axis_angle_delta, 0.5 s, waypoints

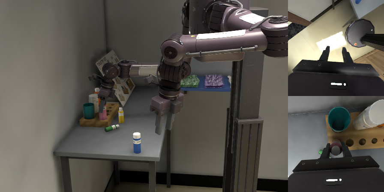R 544 -231 90, 25 -6 -97, -23 -97 0, 36. L 306 360 233, 11 -13 -98, -76 -65 0, 41. Base. Camera 440 1358 688, -7 -94 -32, -100 8 -2

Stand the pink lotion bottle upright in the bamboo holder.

right position: 0.0 0.0 -0.9; gripper: 3.0
left position: 0.0 0.0 0.0
base: 0.0 0.0 0.0
